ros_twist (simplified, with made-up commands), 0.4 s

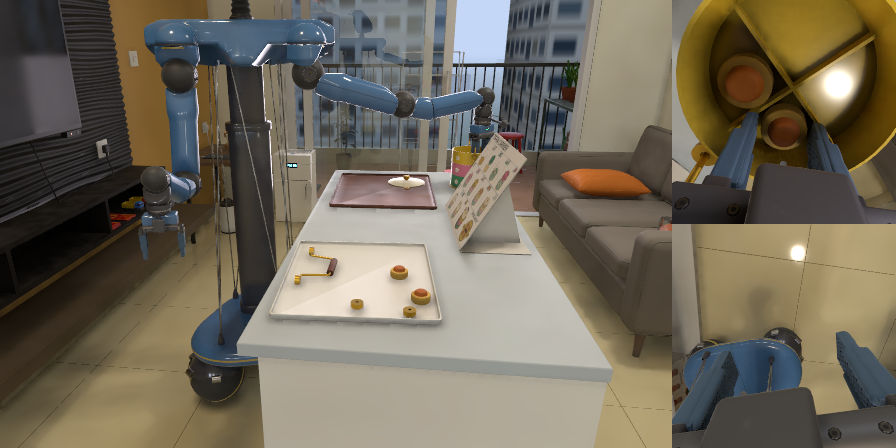R 451 -271 788, 5 0 -100, 0 -100 0, 94. L 85 882 950, 0 1 -100, -47 89 1, 48. Base. Camera 1882 -8 1361, -93 16 -34, 18 98 -1

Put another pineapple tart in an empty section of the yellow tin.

right_twist: {linear: {x: 0.000, y: 0.000, z: 0.000}, angular: {x: 0.00, y: 0.00, z: 0.00}}
right_gripper: {position: 0.094}
left_twist: {linear: {x: 0.000, y: 0.001, z: 0.093}, angular: {x: 0.08, y: -0.03, z: 0.00}}
left_gripper: {position: 0.048}
cmd_vel: {linear: {x: 0.000, y: 0.000}, angular: {z: 0.000}}
